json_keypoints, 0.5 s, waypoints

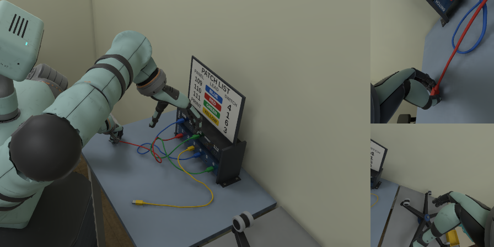R 405 0 1308, 0 0 -100, 100 0 0, 81, tips 13 -10 103, 18 89 104, 3 90 105. L 145 525 793, -17 9 -98, -41 -91 -1, 10, tips 13 -29 103, 20 -52 104, 6 -52 105. Base. Camera 420 -664 1824, 1 80 -61, 100 4 8
{"right": {"points": [405.2, -0.3, 1428.5, 354.4, -0.3, 1308.7, 455.0, -0.2, 1308.3], "thumb": [12.6, -10.3, 103.3], "index": [17.8, 89.0, 104.3], "middle": [3.4, 89.6, 105.3]}, "left": {"points": [165.1, 514.4, 910.7, 138.7, 511.4, 792.7, 151.4, 539.2, 793.1], "thumb": [13.5, -29.1, 103.4], "index": [19.8, -52.4, 104.5], "middle": [5.7, -51.9, 104.7]}, "base": [0.0, 0.0, 0.000]}

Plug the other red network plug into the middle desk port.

{"right": {"points": [404.6, -0.5, 1428.8, 354.1, -0.6, 1308.9, 454.7, -0.6, 1308.7]}, "left": {"points": [165.1, 514.2, 955.4, 140.7, 515.6, 837.5, 149.0, 533.8, 837.7], "thumb": [13.5, -39.9, 100.1], "index": [18.8, -47.5, 103.4], "middle": [5.2, -45.0, 102.1]}, "base": [0.0, 0.1, 0.000]}
